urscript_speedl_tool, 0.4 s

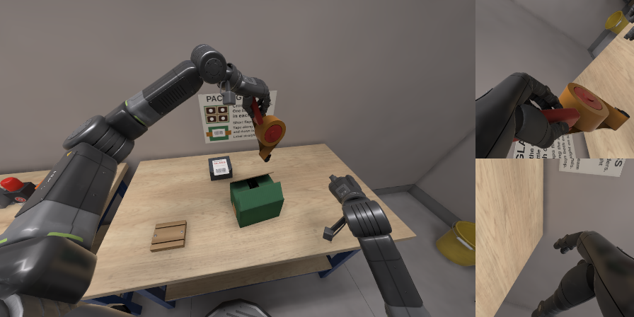R 385 451 341, 76 57 32, -36 -5 93, 96, tips 15 -12 123, 24 105 124, 7 105 125, -10 40 66, -22 39 60. L 66 226 508, 16 91 39, -95 25 -19, 16, tips 18 -28 125, 21 -60 126, 4 -57 124, -12 -52 118, -19 -26 89. Base. Head 13 40. Camera 652, 0 65 76, 100 0 0

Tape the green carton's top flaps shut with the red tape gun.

speedl(in_tool([0.000, -0.001, 0.001, 0.00, 0.00, 0.00]), a=5) # right
rq_move(1) # right
set_thumb([0.000, 0.000, 0.000]) # right
set_index([0.000, 0.000, 0.000]) # right
set_middle([0.000, 0.000, 0.000]) # right
set_ring([0.000, 0.000, 0.000]) # right
set_little([0.000, 0.000, 0.000]) # right
speedl(in_tool([0.059, -0.191, 0.004, -0.12, -0.29, 0.70]), a=5) # left
rq_move(253) # left
set_thumb([0.000, 0.000, 0.000]) # left
set_index([0.000, 0.000, 0.000]) # left
set_middle([0.000, 0.000, 0.000]) # left
set_ring([0.000, 0.000, 0.000]) # left
set_little([0.000, 0.000, 0.000]) # left
set_base([0.000, 0.000, 0.000])
set_head([0.00, 0.00])
